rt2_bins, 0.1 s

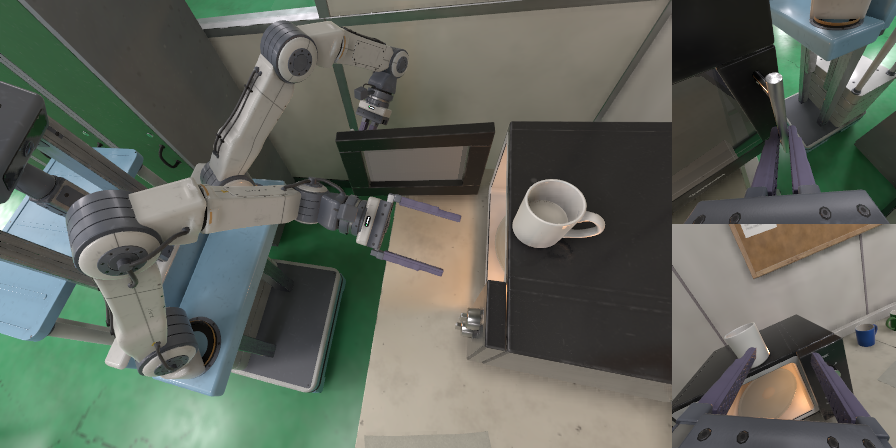R 788 60 1182, 98 -15 -14, -20 -87 -45, 80. L 545 384 978, -33 -69 -64, -90 43 0, 12. Camera 778 -160 1701, -30 39 -87, 95 22 -23

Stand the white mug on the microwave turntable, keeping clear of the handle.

0 135 136 127 110 125 143 0 128 128 128 128 128 128 254
